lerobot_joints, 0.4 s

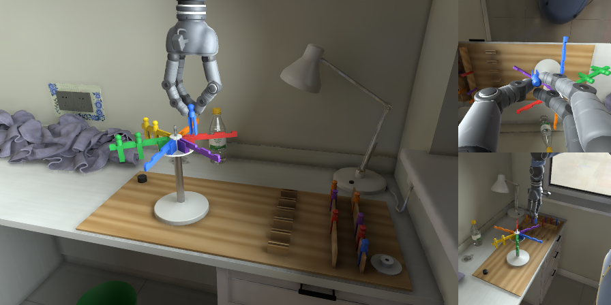R joints 117 60 -119 125 -77 9 67, 605 -355 356, -1 3 -100, 6 100 3, 2, tips 0 -12 176, 15 16 178, -15 8 175. Torso joints 850. Base. Camera -56 -614 558, 88 24 -41, 25 -97 -1
{"j1.pos": 116.7, "j2.pos": 59.6, "j3.pos": -118.8, "j4.pos": 125.1, "j5.pos": -76.6, "j6.pos": 8.6, "j7.pos": 66.7, "grip.pos": 1, "thumb_x.pos": 0.0, "thumb_y.pos": -11.9, "thumb_z.pos": 175.8, "index_x.pos": 15.2, "index_y.pos": 16.1, "index_z.pos": 178.4, "middle_x.pos": -15.2, "middle_y.pos": 8.2, "middle_z.pos": 175.2, "t1.pos": 849.7, "forward.pos": 0.0, "left.pos": 0.0, "turn_left.pos": 0.0}

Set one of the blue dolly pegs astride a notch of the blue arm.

{"j1.pos": 112.4, "j2.pos": 52.5, "j3.pos": -117.4, "j4.pos": 127.3, "j5.pos": -72.0, "j6.pos": 6.2, "j7.pos": 76.7, "grip.pos": 0, "thumb_x.pos": 0.0, "thumb_y.pos": -4.4, "thumb_z.pos": 172.8, "index_x.pos": 15.2, "index_y.pos": 4.9, "index_z.pos": 174.2, "middle_x.pos": -15.2, "middle_y.pos": 8.9, "middle_z.pos": 174.8, "t1.pos": 850.6, "forward.pos": 0.0, "left.pos": 0.0, "turn_left.pos": 0.0}
